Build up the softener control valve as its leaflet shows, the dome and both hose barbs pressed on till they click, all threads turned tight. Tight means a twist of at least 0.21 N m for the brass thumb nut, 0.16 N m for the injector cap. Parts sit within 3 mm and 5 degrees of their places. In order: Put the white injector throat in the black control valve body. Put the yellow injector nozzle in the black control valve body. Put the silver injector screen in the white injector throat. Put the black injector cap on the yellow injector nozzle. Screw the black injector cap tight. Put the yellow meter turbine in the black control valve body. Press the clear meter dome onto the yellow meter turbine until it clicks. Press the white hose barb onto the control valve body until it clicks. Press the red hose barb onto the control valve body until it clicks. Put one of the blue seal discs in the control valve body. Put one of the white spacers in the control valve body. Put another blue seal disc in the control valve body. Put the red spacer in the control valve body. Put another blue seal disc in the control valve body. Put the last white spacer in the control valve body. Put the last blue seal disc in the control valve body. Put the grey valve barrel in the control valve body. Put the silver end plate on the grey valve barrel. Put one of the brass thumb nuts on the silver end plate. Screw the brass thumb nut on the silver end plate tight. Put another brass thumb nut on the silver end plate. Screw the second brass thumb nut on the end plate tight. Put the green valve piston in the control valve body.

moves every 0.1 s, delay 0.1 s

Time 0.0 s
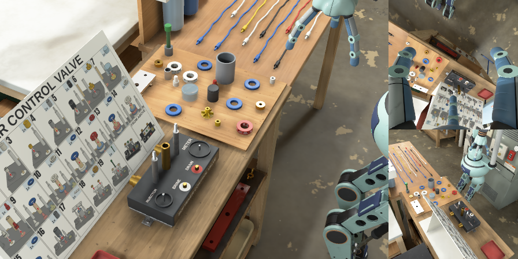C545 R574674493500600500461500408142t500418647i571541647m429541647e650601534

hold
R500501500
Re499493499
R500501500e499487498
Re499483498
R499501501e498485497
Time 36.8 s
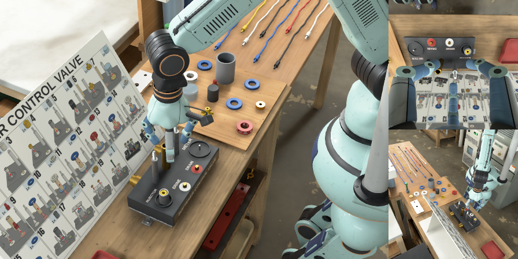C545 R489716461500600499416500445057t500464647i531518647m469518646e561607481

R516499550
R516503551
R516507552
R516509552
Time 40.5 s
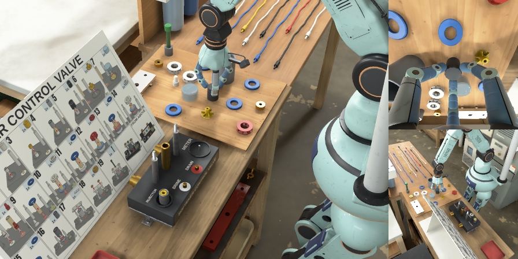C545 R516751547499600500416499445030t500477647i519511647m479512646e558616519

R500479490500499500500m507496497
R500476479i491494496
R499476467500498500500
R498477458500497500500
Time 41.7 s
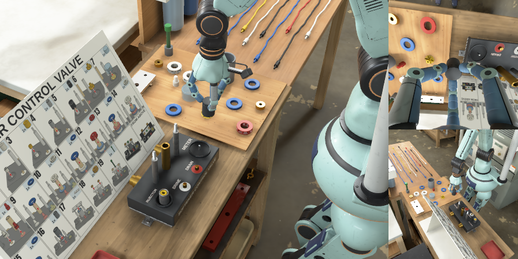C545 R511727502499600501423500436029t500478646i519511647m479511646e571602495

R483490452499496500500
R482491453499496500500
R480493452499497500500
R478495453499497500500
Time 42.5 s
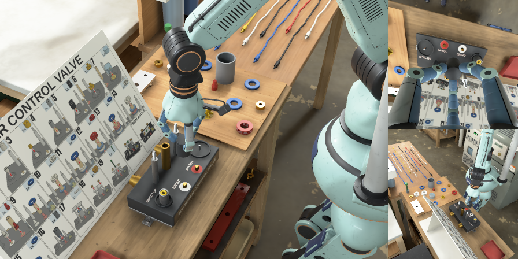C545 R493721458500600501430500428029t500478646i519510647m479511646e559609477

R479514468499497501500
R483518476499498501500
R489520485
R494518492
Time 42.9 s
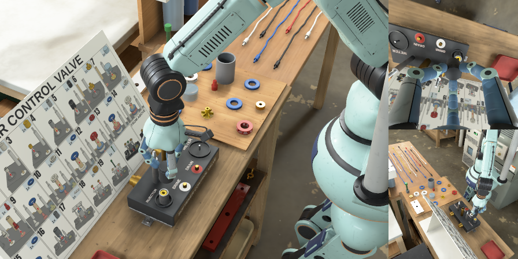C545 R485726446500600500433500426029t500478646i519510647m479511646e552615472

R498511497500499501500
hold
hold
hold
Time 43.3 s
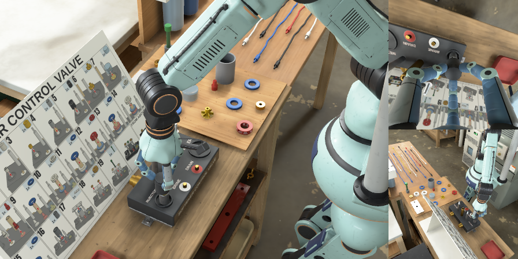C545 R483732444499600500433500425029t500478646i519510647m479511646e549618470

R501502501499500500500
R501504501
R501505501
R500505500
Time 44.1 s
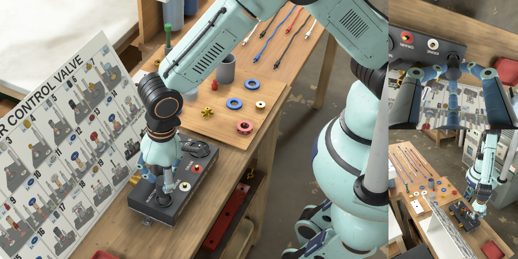C545 R484735444499600499433499425029t500478646i519510647m479511646e548619470

hold
hold
R500507500500501501500
R500513500
R500514500
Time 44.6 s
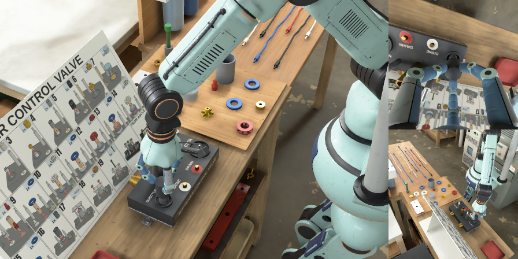C545 R484737444499600499433499426029t500479646i519511647m479511646e547620469

R500512500500503500500
R500508500499523500500
R500502500500541501500
R500500499505534503500
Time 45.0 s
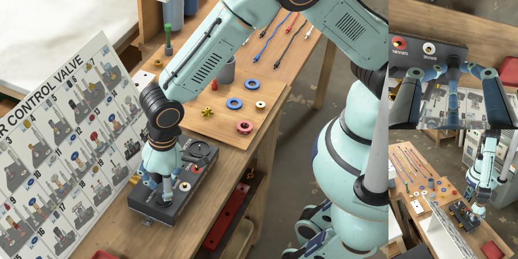C545 R484741444498600499423498436029t500479646i519510647m480512646e545621469

R501501498510522505500
R501501499507528505500
R500500500501542505500
R499500501498550505500
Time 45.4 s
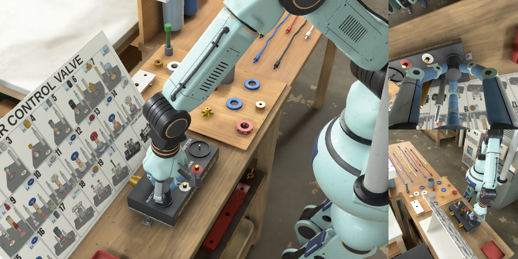C545 R484741444494599510401495486029t500479646i519511646m479512647e546621466

R499501501498550505500i486495495m512492494
R500500501498550505500
R500500501497551505500
R499500501497551506500
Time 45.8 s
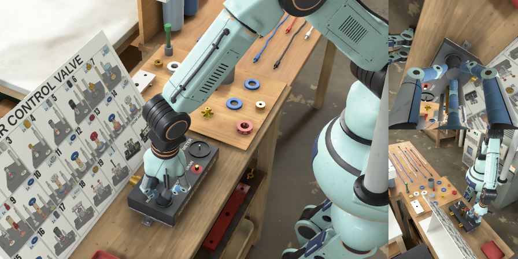C545 R484741444494599511414490550029t500479646i519511647m480513647e546621465

R499500502497551506500t500508497i485495493
R500500502497551505500
R500501502497551505500
R500501502498551505500
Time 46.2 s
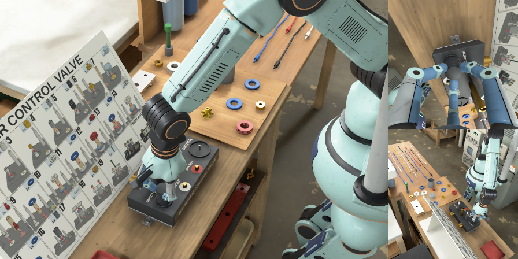C545 R484741444494599510473489596029t500479646i519511647m480512646e546621465

R501500502498551505500
R501500502498551505500
R501500502498548505500
R501500501499530503500
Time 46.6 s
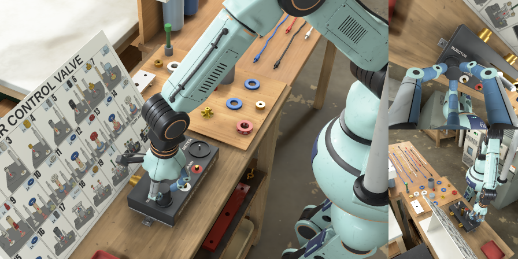C545 R483741444494599510548494588029t500478646i519511647m480512646e546622465

hold
hold
R501500501500500501500
hold
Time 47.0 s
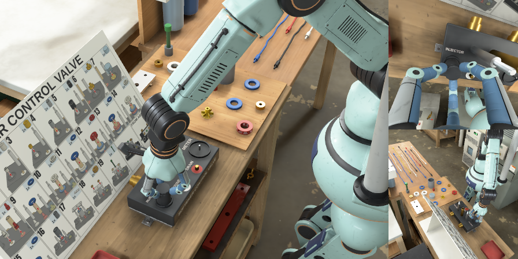C545 R483741444494599510569496572029t500478646i519511647m480511646e546621465

hold
R501500501501497499500t500507497i488497495m508495496
R501500501501494499500t500502499i496499499m503498499
R500500500501492498500t500499500i501501500m499501500
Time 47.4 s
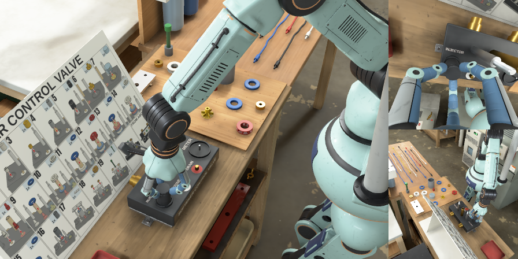C545 R483741444494599510568497573029t500478646i519511647m480511646e546621465

R500500500501488497500t500497500i503502500m498502500
R500501500502471496500t500497500i504502500m497503500
R500500500502455495500t500497500
R500500500502447494500i503501500m499501500
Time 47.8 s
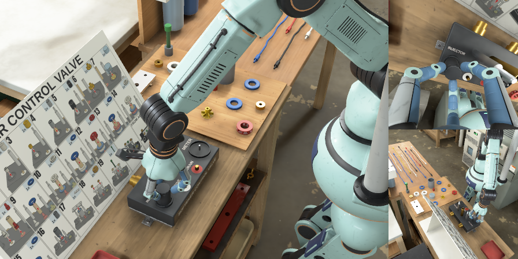C545 R483742444496599511540492591036t500474647i522513647m477513646e546622465

R500500500502446494500m500500501
R500500500502446494500m500500501
R500500500502446494500i500501499
R500500500502446494500
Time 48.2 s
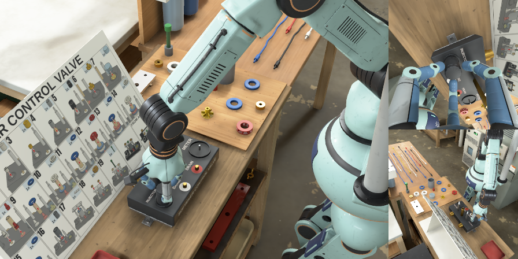C545 R484742444496599511470488595039t500473647i524513647m477513646e545622465

R500500500502446495500
R500500500502446495500
R500500500502445494500
R500500500503446494500
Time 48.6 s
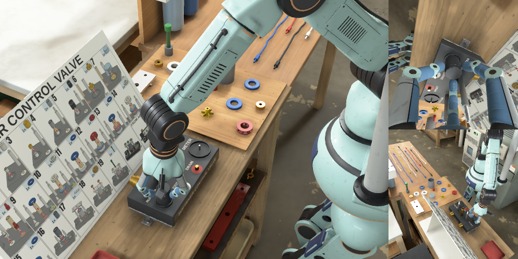C545 R484742444495599511406492534039t500473647i524514646m477513647e546622465

R500500500503445494500
R500500500502445494500
R500500500502446494500
R500500500502446494500
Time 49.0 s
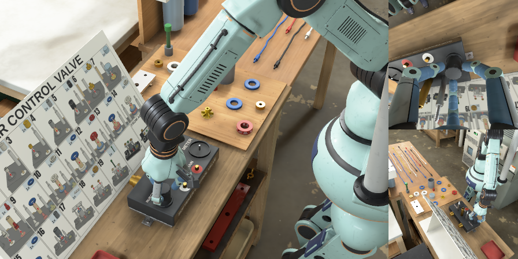C545 R484741444495599511411501454039t500473647i524514646m477513647e546622465

R500500500502446494500
R500500500503446494500
R500500500503446494500
R500500500502446494500
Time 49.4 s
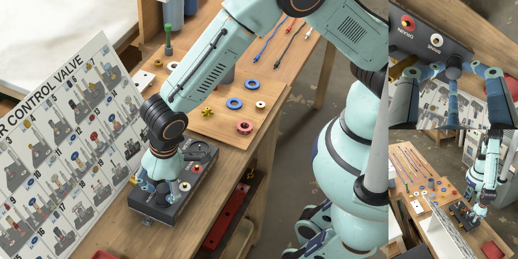C545 R484741444496599511473510404039t500473647i524514646m477513647e546622465

R500500500502446494500
R500500500502446494500
R500500500502445494500
R500500500502446495500
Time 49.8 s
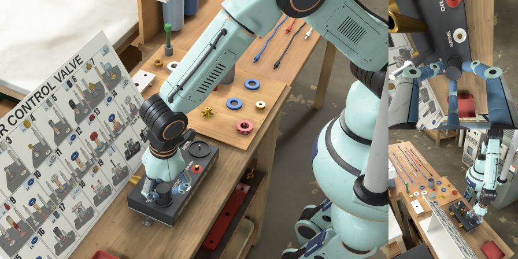C545 R484741444496599511543511410039t500473647i524514646m477513647e545622465

R500500500502446495500
R500500500502446494500
R500500500503446494500
R500500500502446495500
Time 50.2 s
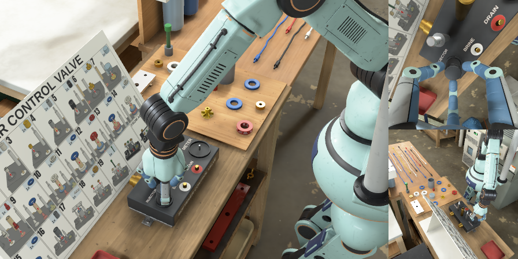C545 R484741444496599511598506480039t500473647i524514646m477513647e545622465

R500500500502450495500
R500500500501468497500
hold
hold
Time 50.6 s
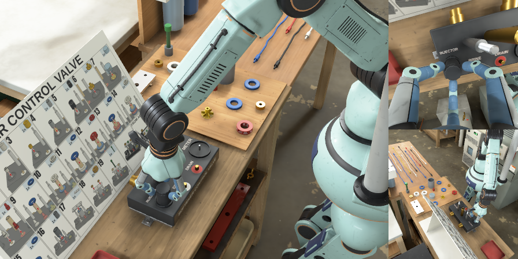C545 R484742444495599511593500538039t500473647i524514646m477513647e546622465

hold
Rt500505500i496498500m504498500
hold
Rt500505500i496498500m504498500
Rt500501500i496497500m504497500
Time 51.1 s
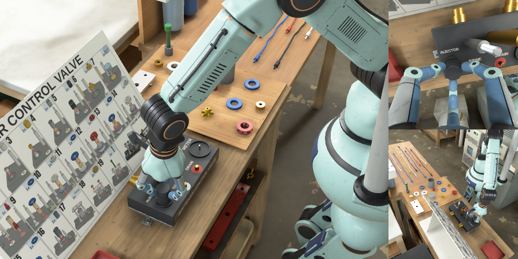C545 R484741444495599510593500537033t500476647i522513646m479512647e546622465

Rt500501500i500499500m501499500
Rt500506497i494496497m507496496
Rt500512495i488493494m513493493
Rt500515494i484491492m517490491
R500500501500511501500m516491492
R500500501499532503500
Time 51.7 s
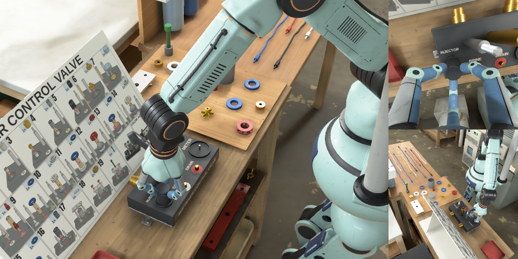C545 R483742444495599511594501535029t500478646i520512646m481511646e546622465

R500500500498547505500m515490492
R500500500498552505500
R500500500498552505500
R500500501498552506500
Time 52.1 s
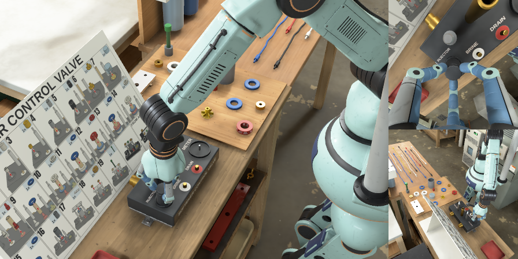C545 R483742444496599511595507469029t500478647i519511646m481512646e545622465

R500500500498552506500
R500500500498552506500
R500500500498552506500
R500500500498552506500
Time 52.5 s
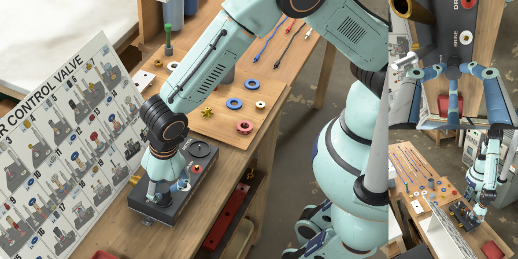C545 R484742444496599511545512411028t500478647i519511645m481511646e545622465

R500500500498552506500
R500499501498552506500t500514493i487493494m515490492
R500499501498552506500
R500500500498551506500
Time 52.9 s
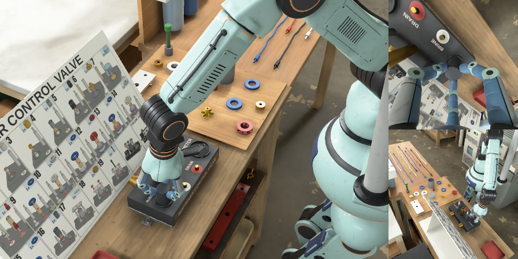C545 R484742444496599511459508409028t500478647i519511645m481511646e545622465

R500500500498552506500
R500500500498552506500
R500500500498552506500
R500500500499552506500
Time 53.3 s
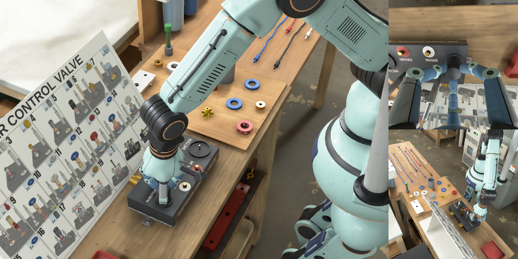C545 R484742444496599510407500464028t500478646i518512644m480511646e545622465

R500500501499553506500
R500500500498552506500i488491495m516488491
R500500500498552506500
R499500501498552506500
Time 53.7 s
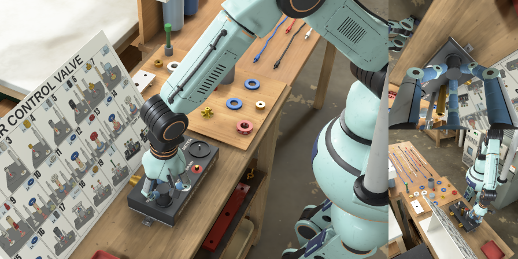C545 R484742444496599510405493532028t500479646i519512645m480512647e545622465

R499500500498551505500
R500500500499551505500
R500500500499552506500
R500500500499552506500
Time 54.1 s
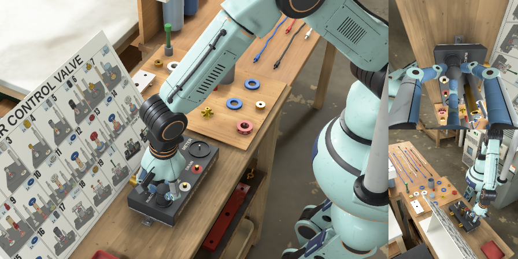C545 R484742444496599511455489589028t500479646i520512646m481511646e545622465

R500500501498552506500
R500500501498552506500t500512495i485491493
R500500501499552506500
R500500500499552505500
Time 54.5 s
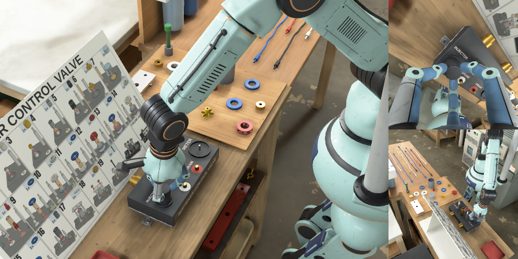C545 R484742444496599510532492594028t500478646i520511646m481511646e545622465

R500500500499540504500
R500500501499520502500
hold
hold
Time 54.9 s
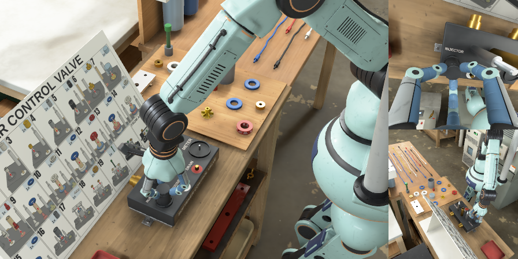C545 R484742444496599510571495570028t500478646i520511646m481511646e545622465

R500500500501497500500t500510496i489494495m511492494
R500500500501494500500t500503499i496498499m504497499
R500500500501492499500t500499500i501500500m499501500
R500500500501488499500t500497500i503501500m498502500
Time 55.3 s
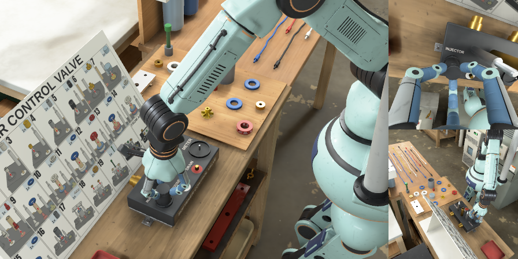C545 R484742444496599511567495574030t500477646i520512647m480511646e545622465

R500500500501472497500t500497500m498502500
R500500500502455495500
R500500500502448494500m499501500
R500500500502446494500t500499500i501501500m498501500
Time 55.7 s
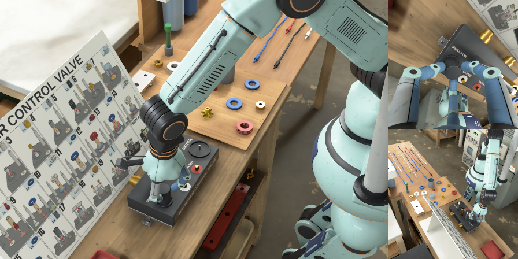C545 R484742444496599511523490597035t500474646i522513646m478513646e545622465

R500500500502446494500i501501500
R500500500502446494500t500499500
R500500500502445494500
R499500500502445494500
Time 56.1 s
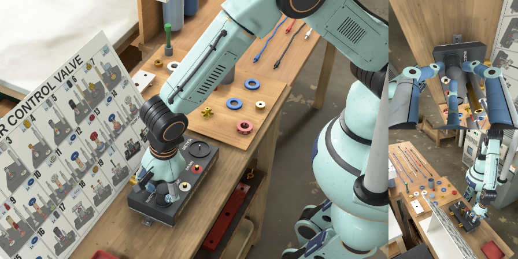C545 R484742444496599511445488583038t500473646i523513647m477513646e545622465

R499500500502446494500
R500500500502446494500
R500500500502446494500
R500500500502445494500
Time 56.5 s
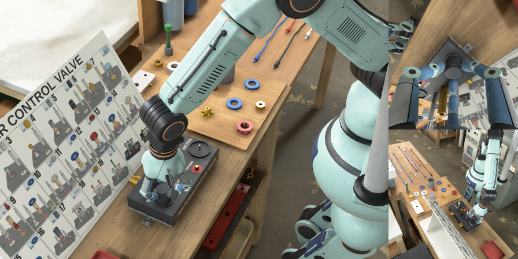C545 R483742444496599511400495506038t500473646i523514647m477513646e545622465

R500500500502446494500
R500500500502446494500
R500500500502446494500
R500500500502446494500
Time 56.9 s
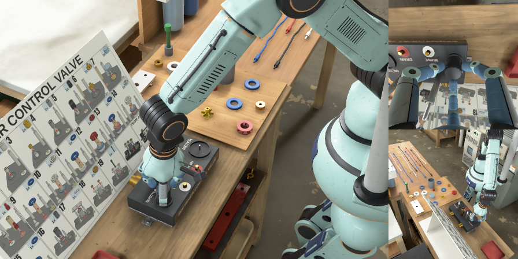C545 R483742444496599511421503439038t500473646i523514647m477513646e545622465

R500500500502446494500
R500500500502446495500
R500500500502446495500
R500500500503446494500
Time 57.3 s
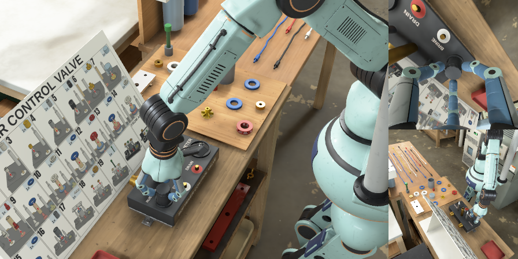C545 R483742444496599510501510401038t500473646i523514647m477513646e545622465

R500500500503446494500
R500500500502446494500
R500500500502446494500
R500500500502446495500
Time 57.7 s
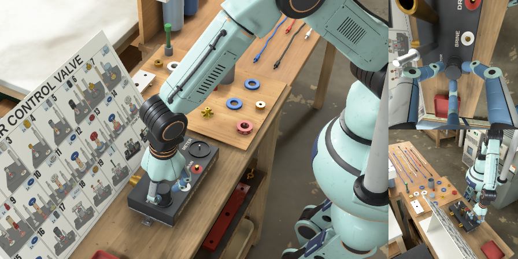C545 R483742444496599511574510433038t500473646i523514647m477513646e545622465

R500500500502446495500
R500500500502446494500
R500500500502445494500
R500500501502449495500
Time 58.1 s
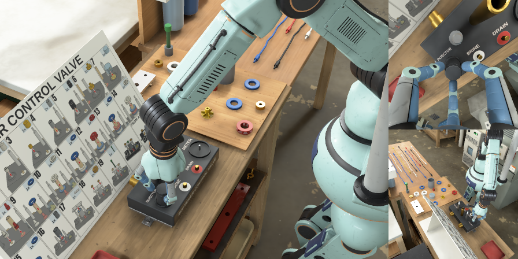C545 R483742444496599511600503509038t500473646i523514647m477513646e545622465

R500500501502469497500
R500500500501489499500
hold
hold
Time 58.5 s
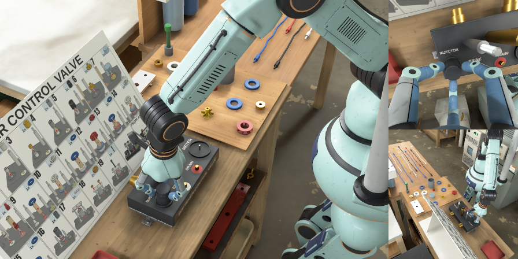C545 R483742444496599511593500536038t500473646i523514647m477513646e545622465

Rt500505500i496498500m504498500
hold
Ri496498500
Rt500499500i496497500m499500500
Rt500502499i497498499m503498499
Rt500508497i491495496m509494496
Rt500510496i488493494m513493495
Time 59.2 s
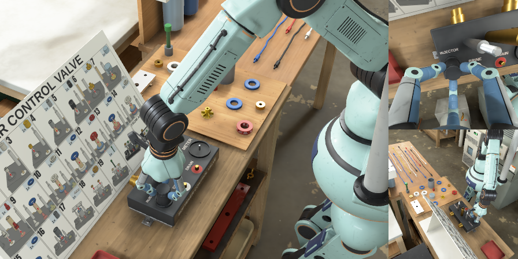C545 R483742444496599511593500536031t500477646i520511647m479512646e545622465

hold
R500500500500503500500m511494495
R500500500499521502500
R500500500498541504500
R500500500498550506500
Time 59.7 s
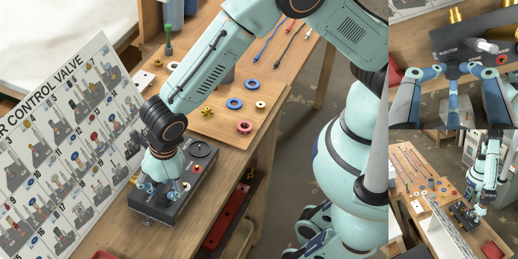C545 R483742444496599511597501523029t500478646i520510646m481512646e545622465

R500500500498551506500t500510497i487494494m511492495
R500500500498552506500t500511496i485493493m513491494
R500500500498552505500t500513495i483493492m514490493
R500500500498551505500
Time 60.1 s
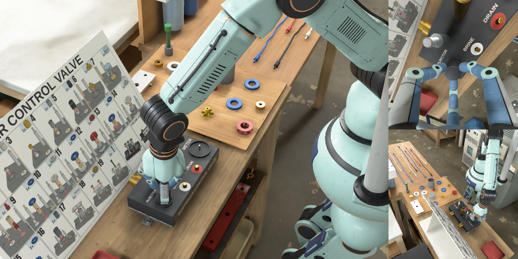C545 R484742444496599511581510442029t500478647i519510646m481512646e545622465

R500500500498552506500t500513494
R500500500498552506500i484494493
R499500500498552506500
R499500500498552506500
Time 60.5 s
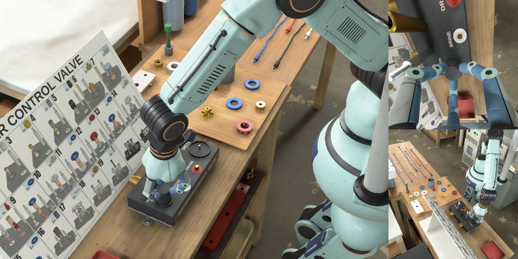C545 R484742444496599511515511402028t500478646i518510645m480512646e545622465

R499500500498551506500
R499500500498552506500i486494494m516490491
R499500500498552506500
R499500501498551506500
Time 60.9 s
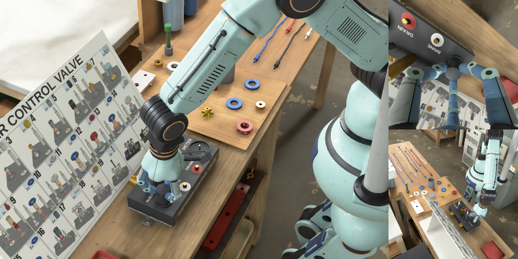C545 R484742444496599510441506420028t500478646i518510645m480512647e545622465

R499500501499551506500
R499500501499552506500
R500500501498551506500
R500500501498552506500
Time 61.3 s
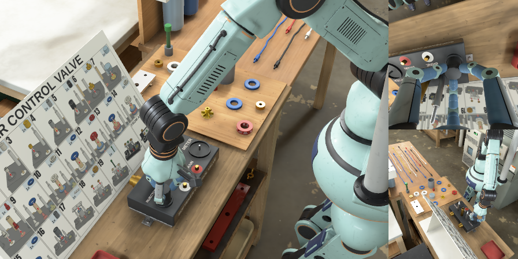C545 R484742444496599511403499474028t500478646i519511645m480512646e545623465

R500500501498552506500
R499501501499552506500
R499501501499551505500
R500500501498552505500
